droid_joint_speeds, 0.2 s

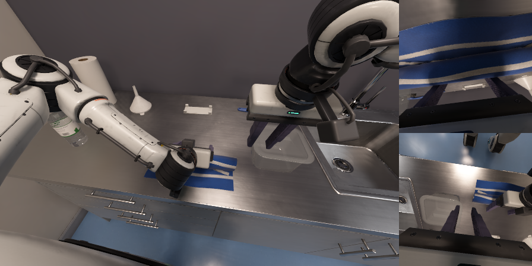R joints 120 32 -98 116 -78 84 -100, 415 -88 1080, 26 2 -97, -6 100 0, 36. L joints 97 26 -119 131 31 -88 120, 479 105 939, 77 4 -64, -5 100 0, 110. Torso joints 380. Base. Camera 149 17 1351, 69 15 -71, 21 -98 0

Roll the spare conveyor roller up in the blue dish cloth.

[0.01, 0.00, 0.01, 0.00, 0.02, 0.01, 0.00, 0.72, 0.18, 0.10, 0.35, 0.28, 0.79, -0.01, -0.14, 0.14, -0.007, 0.000, 0.000, 0.00]
